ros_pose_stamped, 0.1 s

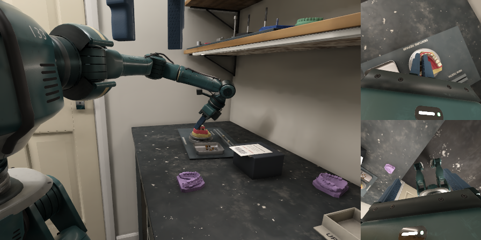R 350 45 374, 0 0 -100, 0 -100 0, 110. L 213 665 80, -57 5 -82, 9 100 0, 7. Base. Camera 482 -192 340, -37 90 -25, 92 38 1
right_pose: {position: {x: 0.3495, y: 0.0452, z: 0.3740}, orientation: {x: -1.000, y: 0.000, z: -0.001, w: 0.001}}
right_gripper: {position: 0.1100}
left_pose: {position: {x: 0.2127, y: 0.6651, z: 0.0803}, orientation: {x: -0.040, y: -0.952, z: -0.014, w: 0.302}}
left_gripper: {position: 0.0067}
base: {forward: 0.0000, left: 0.0000, turn_left: 0.000}

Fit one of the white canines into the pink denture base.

right_pose: {position: {x: 0.3497, y: 0.0455, z: 0.3737}, orientation: {x: -1.000, y: 0.000, z: -0.001, w: 0.000}}
left_pose: {position: {x: 0.2127, y: 0.6651, z: 0.0794}, orientation: {x: -0.040, y: -0.952, z: -0.013, w: 0.302}}
left_gripper: {position: 0.0117}
base: {forward: -0.0001, left: 0.0000, turn_left: 0.000}
